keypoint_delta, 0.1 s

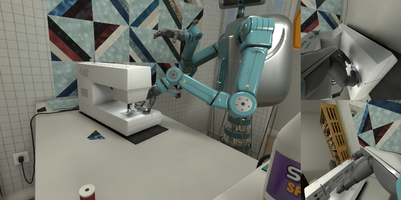R 75 -102 964, -52 43 -74, -85 -27 45, 96, tips 15 -12 123, 21 106 124, 4 106 125. L -41 241 718, -43 79 -44, 72 -1 -70, 15, tips 17 -26 106, 17 -67 107, 6 -44 71. Camera 323, 1 25 97, 100 -3 0

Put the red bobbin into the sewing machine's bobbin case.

R500500500 L501500499495500503502500497t500499500i500502500m500500497
